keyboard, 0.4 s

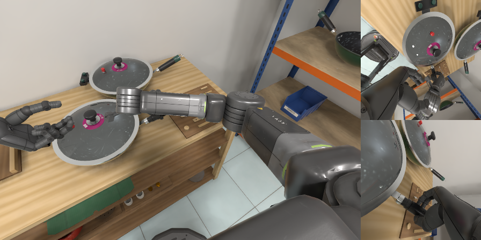R -78 512 466, 47 88 10, -19 -1 98, 23, tips 15 27 124, 24 65 125, 6 65 125, -10 43 56, -22 42 51. L -292 326 293, 81 0 59, 0 -100 0, 44, tips 15 -18 124, 24 -76 125, 7 -76 125, -10 -40 66, -22 -39 60. Base. Head -22 50. Camera 634, 0 77 64, 100 0 0

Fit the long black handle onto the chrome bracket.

R> a3 f2 s1 x14 L> x1
